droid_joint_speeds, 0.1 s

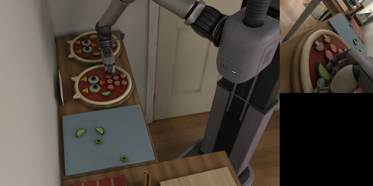R joints 141 56 -43 84 32 -58 -148, 294 -472 20, 0 0 -100, 52 85 0, 14, tips 14 21 90, 14 58 92, 6 36 60, -8 34 52. Torso joints 825. Base. Camera 929 390 987, -48 -50 -72, -73 68 1

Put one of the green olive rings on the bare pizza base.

[0.15, -0.13, -0.15, 0.09, 0.02, -0.06, 0.02, 0.82, 0.000, 0.000, 0.000, 0.000, 0.000, 0.000, 0.000, 0.000, 0.000, -0.002, -0.006, 0.016, 0.000, 0.000, 0.000, 0.00]
